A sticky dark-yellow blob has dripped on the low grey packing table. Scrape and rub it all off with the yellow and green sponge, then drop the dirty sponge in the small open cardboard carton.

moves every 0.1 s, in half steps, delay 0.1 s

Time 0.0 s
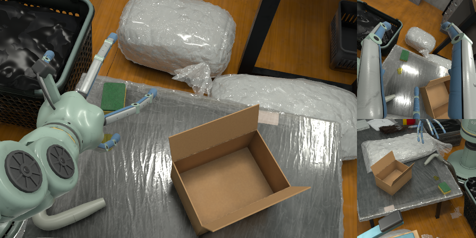C561 R471637343509560579581542459182t500400692i595469692m559581692r441581692l405469692e436546286

hold
R499504507497502504500t500506500i494502500m497495500r503495500l506502500
R496508518494506510500t500512500i489504500m493491500r507491500l511504500
R495516532491512516500t500511500i489503500m493491500r507491500l511503500
R490524546487516523500t500508500i490503500m494491500r506491500l510503500
R491530555482516525500t500505500i490503500m494491500r506491500l510503500
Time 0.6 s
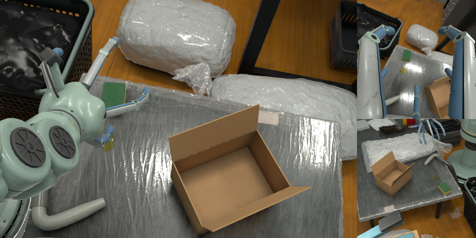C561 R470641349508566575572548450160t500413692i582474692m550569692r450569692l418474692e438543291

R490532558477516526500t500505500i490503500m494491500r506491500l510503500
R488536558473516521500t500506500i490503500m494491500r506491500l510503500
R486542559471514518500t500508500i490503500m494491500r506491500l510503500
R484550563470514516500t500508500i490503500m493491500r507491500l510503500
R486554564468514512500t500509500i496501500m498497500r502497500l504501500
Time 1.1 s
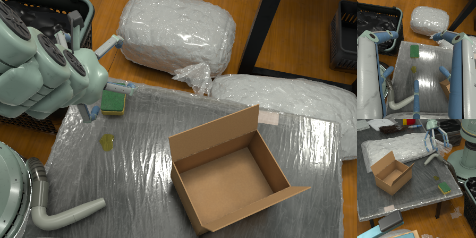C561 R466653364502582557554547430128t500425692i565479692m540555692r460555692l435479692e444540315

R484556563465512507500t500509500i496501500m497497500r503497500l504501500
R482560564465512503500t500509500i497501500l503501500
R484566563465512498500t500503500i490503500m493491500r507491500l510503500
R485572562464512492500t500518499i468510496m480473496r520473496l532510496
R486576559466510487500t500502500i501500500m501501500r499501500l499500500
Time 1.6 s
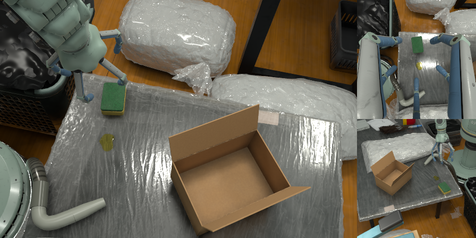C561 R462671379505595529544524413096t500439692i549484691m530541691r470541691l451484691e445545350

R485576558468510483500
R489568547474510480500t500492500
R490558532481508481500
R494548523485506481500
R499546523487506480500e460552557
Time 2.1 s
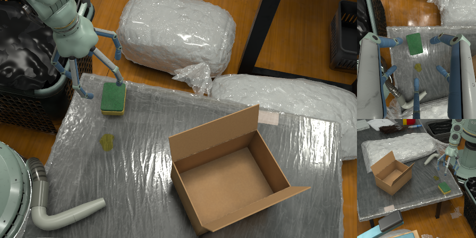C561 R460688388520598509539500408113t500437692i560481692m537551692r463551692l440481692e438560373

R497554524489508479500
R499562523490508473500
R499562516491510471500e428584574
R505562509497510468500e433588570
R504556512501508472500
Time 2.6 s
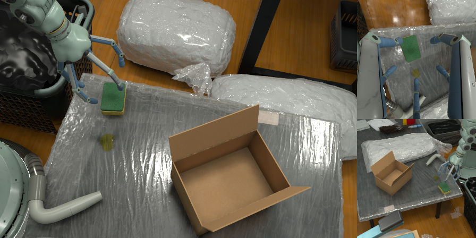C561 R462703393541591499529486406113t500437692i560481692m537551692r463551692l440481692e423579391

R504542507503508476500
R503530501502506483500
hold
R501504497
hold
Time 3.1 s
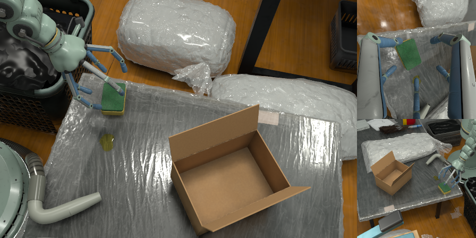C561 R463710394551586498524484404113t500437692i560481692m537551692r463551692l440481692e416590398

hold
R503502501
R504506503
R506508503
R506508503
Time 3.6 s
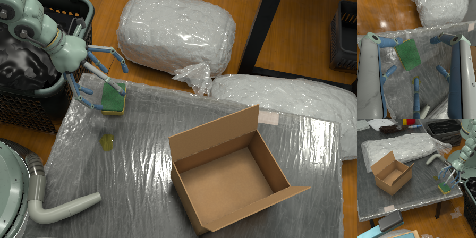C561 R464711394552586498524484404113t500437692i560481692m537551692r463551692l440481692e416591399

R506508503
R505510502
R505510502
R504510500
R502510499
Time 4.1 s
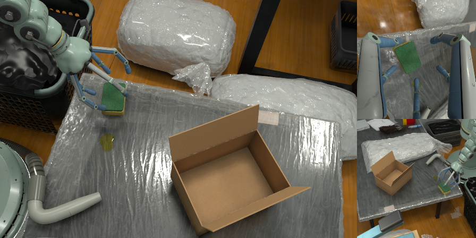C561 R465713395551586498524484404113t500437692i560481692m537551692r463551692l440481692e416594400

R502512499502500499500
R503512501
R505510502
R505510502500500500500
R503510501
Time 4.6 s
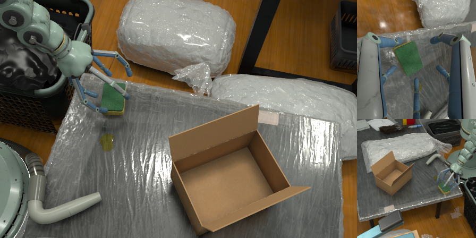C561 R466716395552586499524484404113t500437692i560481692m537551692r463551692l440481692e415597400

R500510500
R499512498
R502514499
R499512498
R499512498
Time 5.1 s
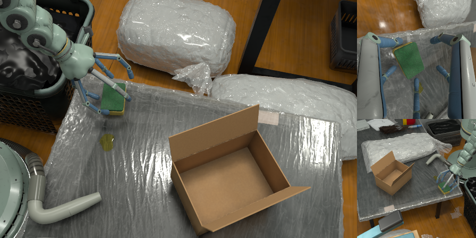C561 R467719395552586498524484404113t500437692i560481692m537551692r463551692l440481692e415601400

R498512501
R499512503
R501510502
R501512502t500501500l501500500
R504498500t500507500i495502500m497495500r503495500l504501501
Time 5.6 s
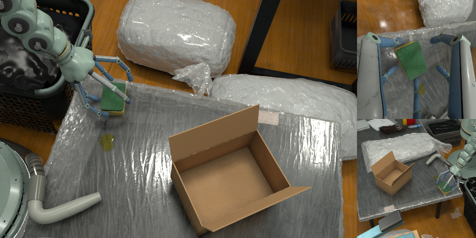C561 R466722395551586498524484404113t500437692i560481692m537551692r463551692l445482691e414603400

Rt500512500i489503500m493491500r507491500l508502501
Rt500511500i489504500m493491500r507491500l512504500
Rt500511500i489504500m493490500r507490500l511504500
Rt500511500i489504500m493490500r507490500l511504500
Rt500512500i488504500m493490500r507490500l512504500
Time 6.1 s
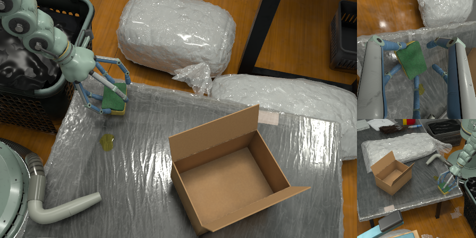C561 R467721394552586499524484404082t500453692i544486692m527537692r471540692l456486692e414603400

R501502502t500512500i488504500m493490500r507490500l512504500
R500506500t500513499i488504499m493490499r508489499l513504499
R500506500t500507499i494502500m497495500r504494499l507502499
R500504500t500501499i495502500m497496500r501499499l507502499
Ri496501500m497496500l507502499
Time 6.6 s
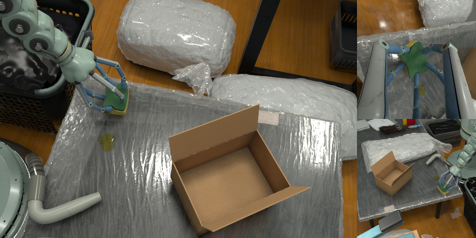C561 R467722395552586499524484404064t500461692i529490692m518525692r474536692l465489692e414604400

Ri495502500
Rt500501499i495502500m497496500r501499499l507502499
Ri495502500m497496500l507502499
Rt500501500i495502500m497496500r501499500
Rt500501500i495502500m497496500r500499500l507502499
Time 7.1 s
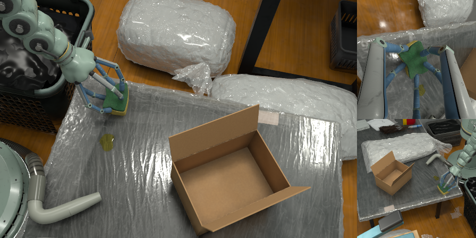C561 R467722395552586499524484404063t500457692i521493692m514519691r472539692l467489692e414604400

Rt500501500i495502500m497496500l507502499
Ri495502500m497496500
Rt500501500i495502500m497496500r500499500l507502499
Ri495502500m497496500l507502499
Ri495502500m497496500l507502499
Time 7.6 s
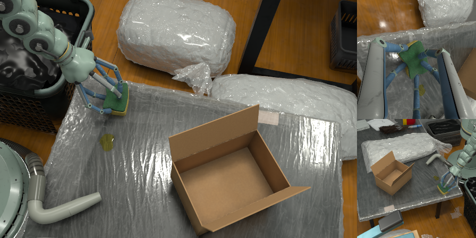C561 R466722395552586499524484404060t500456692i513496692m509512691r470541692l469490693e414604400

Ri495502500m497496500r501499500l503501499
Ri495502500m497496500
Ri494502500m497496500
Ri494502500m497496500r500499500l503501499
Ri493502499m497495499r500499499
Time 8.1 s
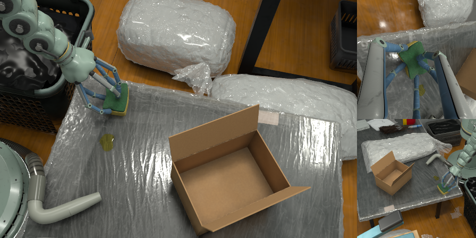C561 R467722395552586499524484404057t500456692i508497693m505507692r470542692l467489693e414604400

Ri492503498m496495499
Ri492503498r500499499
Rm496495500l504501499
Rm496494499
Rm495493499r500499500
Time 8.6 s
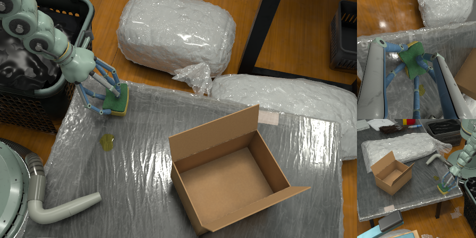C561 R467722395552586499524484404056t500456692i506498694m504505694r469543691l466489693e414604400

Rt500506498i489503495m495493495r504495499l509503497
Rt500510498i483505492m491488492r508489499l516505495
Rt500512497i480507490m489485490r510487498l518506494
Rm489485492l516505496
Rt500509498i479507490m489484492r507490498l514505496
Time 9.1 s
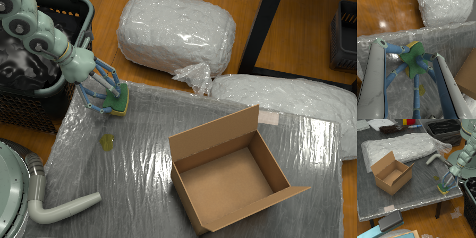C561 R466722395552586499524484404045t500463690i506498694m503504692r474536690l473491690e414604400

Ri478507490l513504497
Rt500507499l513504497
Rt500507499m488484492r506492499
R498494496t500507499m488483492l513504497
R494482489t500507499l513504496
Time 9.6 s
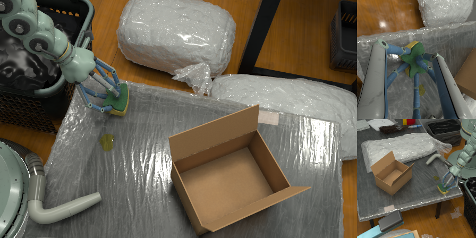C561 R466722394552586499524484404040t500466690i506498694m502503693r476533690l476492691e414603400

R493472470499500503500t500507499r506492499l513504496
R490468442501500506500t500507499m488483491l513504496
R489474420499500507500t500507499
R487486412500500509500t500508498l513504496
R490496408499500507500r506492498l513504496
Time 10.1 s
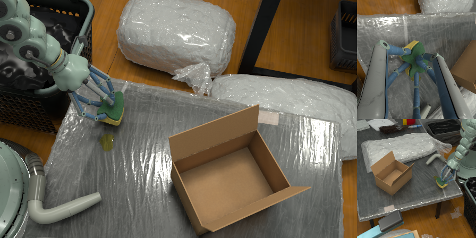C561 R463715379548588499525485404037t500468691i506498694m502503693r477532691l477493691e425594385

R489506406500500509500l513504496
R495512423501500506500
R498522445501502506500l513504496
R497520470499500507500
R499510485
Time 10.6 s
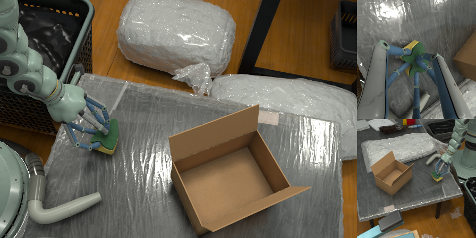C561 R461719362542591499525487404036t500469690i506498694m502503693r477531690l478493691e431595368

hold
hold
hold
hold
hold
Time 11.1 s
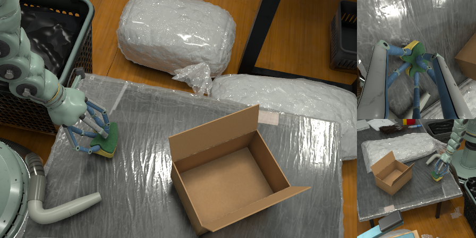C561 R461719361542591499525487404036t500469690i506498694m502503693r477531690l478493691e432595367

hold
hold
R500516500
R500530500
R500532500
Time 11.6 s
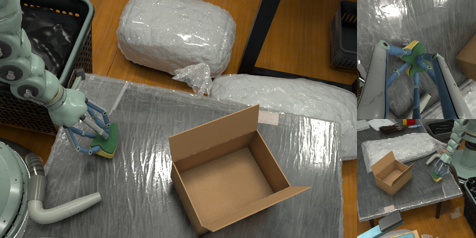C561 R461722361542591499526487404036t500469690i506498694m502503693r478531690l478493691e431599369

R500522500
R501516484
R499510473
R500508491
R500508518500502500500
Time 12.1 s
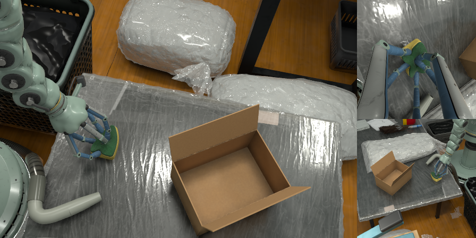C561 R461724359542591499526488404033t500469690i507498694m500500692r478530690l478493691e432601367

R500508534
R499508537
R500508513
R499508480
R497508461
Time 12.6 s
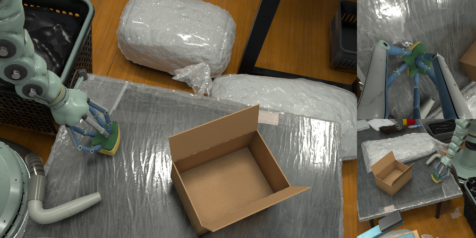C561 R462724362542591499525487404033t500469690i507498694m500500692r478530690l478493691e431601371

R495508457
R496508484
R497508520
R498508544
R499506546
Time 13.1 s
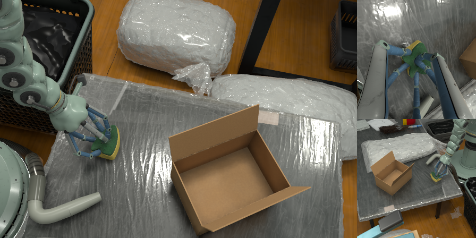C561 R461725362542591499524487404033t500469690i507498694m500500692r478531690l478493691e431601371

R499506514
R498508474
R496508450
R495508448
R496508484
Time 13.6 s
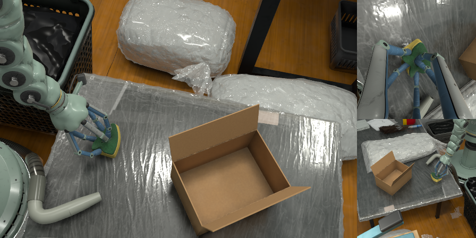C561 R461725358542591499525488404033t500469690i507498694m500500692r478530690l478493691e432601366

R498508526
R498508548
R499506550
R499506514
R497504477
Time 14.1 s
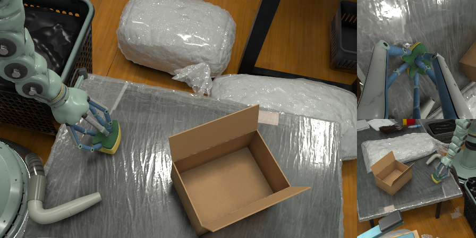C561 R462724365542591499525487404033t500469690i507498694m500500692r478531690l479493691e430601373

R493492470
R487482484
R485484497
R488494502
R491514500
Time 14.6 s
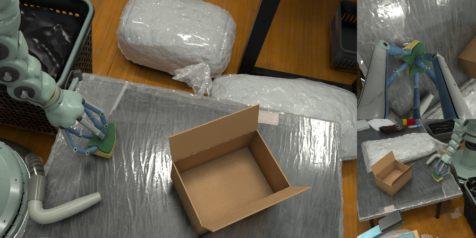C561 R459722361542591499525487404033t500469690i507498694m500500692r478530690l478493691e431598369

R494526494
R497520472
R498512454
R498510483
R499510532
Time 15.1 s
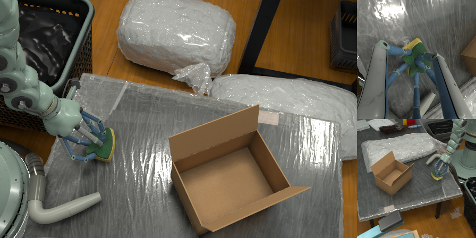C561 R458724357542591500525488404033t500469690i507498694m500500692r478530690l478493691e431602365

R500508564
R501506565
R500506521t500506499
R500508466
R498508433
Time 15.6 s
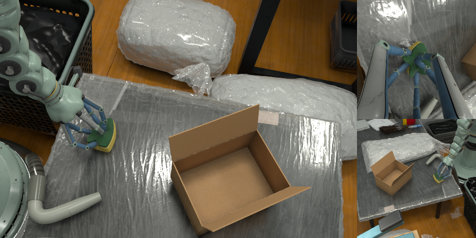C561 R458725363542591499525487404033t500469690i507498694m500499692r478530690l478493691e430601372

R497508431
R498508479
R497508533
R499508566
R502504572l513504496
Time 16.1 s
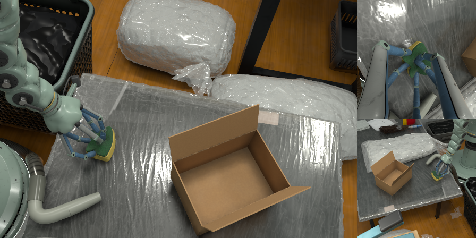C561 R458725363542591499524487404033t500470690i507498694m500500692r478531690l479493691e430602371

R511490542
R519478501
R527484470t500507498
R532496458e519494454
R523514470
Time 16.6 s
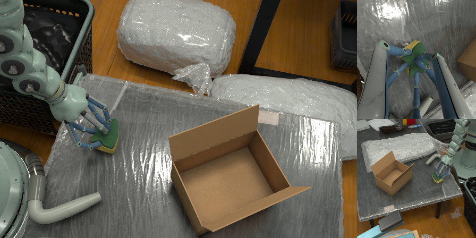C561 R463722363542591499525487404033t500469690i507498694m500499692r478531690l477493691e432598370

R507524483
R497522468
R496514450
R498510483
R498508535t500506499
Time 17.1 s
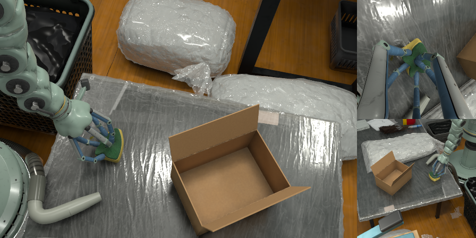C561 R464724357542591500525488404032t500470690i507498694m500499692r478530690l478493691e433601364

R499508566
R500508568
R500508521
R499508464
R497508431
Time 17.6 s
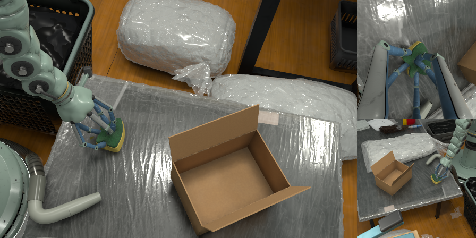C561 R464724364542591499525487404033t500470690i507498694m499499692r478530690l479493691e432601371

R496508432
R496508480
R497508533
R497508563
R498508564
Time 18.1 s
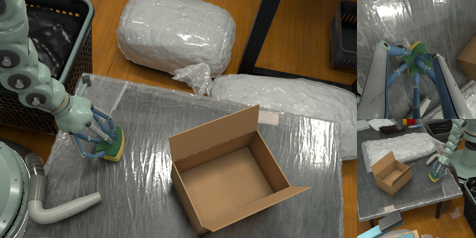C561 R464725362542591499525487404033t500470690i507498694m500499692r478531690l479493691e432601370

R499508519
R498508471
R497508465
R497508481
R497508490
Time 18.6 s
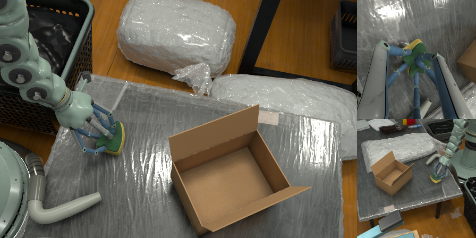C561 R464724362543590500525488404033t500470690i507498694m499499692r478530690l479493691e432601369

hold
hold
hold
hold
hold
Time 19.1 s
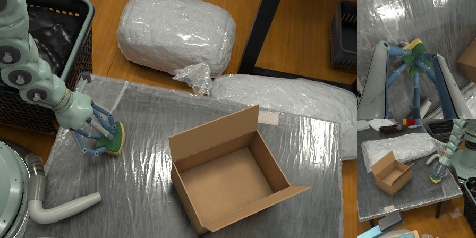C561 R464724362543591500525488404033t500470690i507498694m499499692r478530690l479493691e433601369

hold
R498484492
R500456491
R505424493499500498500t500507498
R510404497498500496500r505493498e501402450
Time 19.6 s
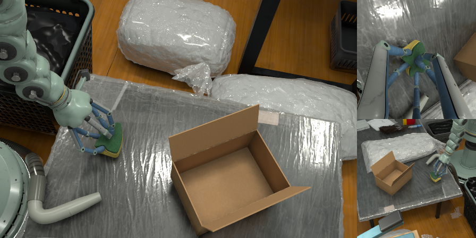C561 R465716360543590499525487404033t500469690i507498694m499499692r478530690l478493692e434592365

R514396497498500496500e496400432
R517398498501500497500e506408422
R528398492502500495500e519414429
R537400485499500494500
R543406479500500496500
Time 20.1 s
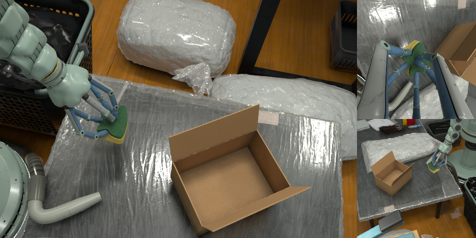C561 R471689358547588499524486404033t500470690i507498694m499499692r478530690l478493692e436568347

R558408476501500493500
R566418474501500493500
R570430470501500493500
R580442467500500491500
R587454463500500491500
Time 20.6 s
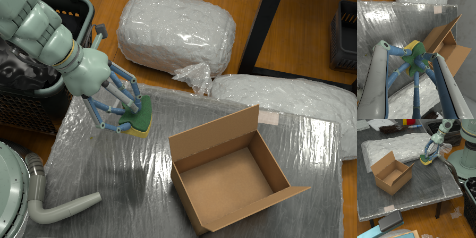C561 R489668351553585499523484404033t500470690i507498694m499499692r478530690l478493692e439551338

R594472464500500491500
R597486460500502491500
R598500459500502491500
R597512460500500491500
R589526459499500489500
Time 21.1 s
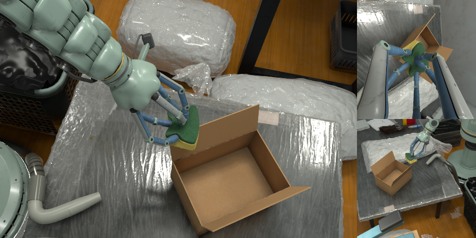C561 R515665341558581499522483404033t500470690i507498694m499499692r478530690l478493692e446554337

R582536459499500489500
R581550464499500489500
R578564468500500491500
R570568474501500493500
R558568476502500495500
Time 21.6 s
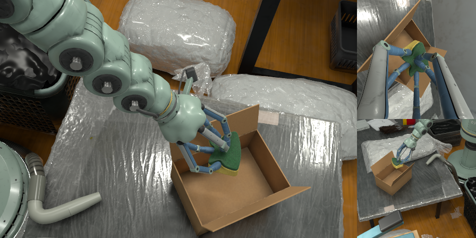C561 R536678331563578497520480404033t500470690i507498694m499499692r478530690l478493692e456574335

R543560484
R528548489
R517526493
hold
R498504501
